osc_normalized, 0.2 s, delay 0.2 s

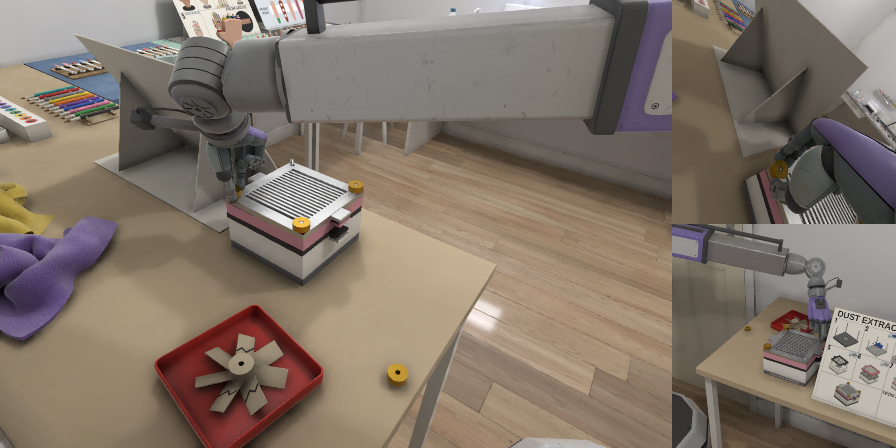R 808 114 877, -1 0 -100, 54 -84 -1, 22, tips 13 29 122, 24 65 123, 6 65 123, -8 28 64, -18 31 56. Base. Camera 391 517 1216, 40 -71 -58, -85 -52 5

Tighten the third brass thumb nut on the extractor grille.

[-0.001, 0.003, 0.000, 0.002, -0.001, 0.593, 0.28, 0.007, 0.003, 0.004, 0.000, 0.000, 0.000, 0.003, 0.007, -0.001, 0.000, 0.007, 0.029, -0.001, 0.002, 0.019, 0.000, 0.000, 0.000]
